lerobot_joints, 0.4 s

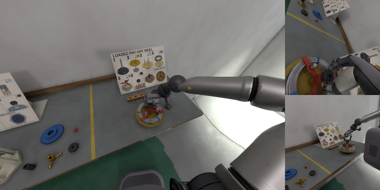R joints 149 49 31 120 129 32 161, 442 -93 129, 0 0 -100, 55 84 0, 29, tips 13 18 104, 20 59 105, 5 60 105, -8 37 47. Torso joints 718. Base. Head -7 47. Camera 129 -10 551, 68 -8 -73, -12 -99 0
{"j1.pos": 149.1, "j2.pos": 49.4, "j3.pos": 30.6, "j4.pos": 120.2, "j5.pos": 129.4, "j6.pos": 32.2, "j7.pos": 161.5, "grip.pos": 36, "thumb_x.pos": 12.5, "thumb_y.pos": 18.3, "thumb_z.pos": 104.4, "index_x.pos": 20.0, "index_y.pos": 59.4, "index_z.pos": 105.5, "middle_x.pos": 4.7, "middle_y.pos": 60.2, "middle_z.pos": 105.5, "ring_x.pos": -8.2, "ring_y.pos": 36.5, "ring_z.pos": 46.9, "t1.pos": 717.9, "forward.pos": 0.0, "left.pos": 0.0, "turn_left.pos": 0.0, "pan.pos": -6.9, "tilt.pos": 47.0}

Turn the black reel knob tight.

{"j1.pos": 124.2, "j2.pos": 48.2, "j3.pos": 55.1, "j4.pos": 98.6, "j5.pos": 146.9, "j6.pos": 67.4, "j7.pos": 103.1, "grip.pos": 51, "thumb_x.pos": 12.3, "thumb_y.pos": 13.0, "thumb_z.pos": 104.4, "index_x.pos": 19.7, "index_y.pos": 66.1, "index_z.pos": 105.4, "middle_x.pos": 4.7, "middle_y.pos": 66.8, "middle_z.pos": 105.4, "ring_x.pos": -8.2, "ring_y.pos": 34.5, "ring_z.pos": 51.9, "t1.pos": 718.0, "forward.pos": 0.0, "left.pos": 0.0, "turn_left.pos": 0.0, "pan.pos": -6.9, "tilt.pos": 47.0}
